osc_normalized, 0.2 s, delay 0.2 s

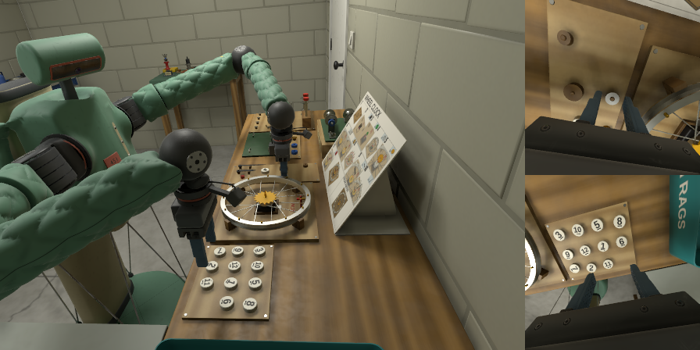R 582 -465 128, 0 0 -100, 1 -100 0, 62. L 714 35 22, 0 0 -100, 2 -100 0, 38. Base. Camera 780 -947 559, -13 87 -48, 99 10 -8

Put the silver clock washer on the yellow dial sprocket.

[0.000, 0.000, 0.000, 0.000, 0.000, 0.000, -0.13, 0.001, 0.001, 0.004, 0.000, 0.000, 0.000, 1.00, 0.000, 0.000, 0.000]
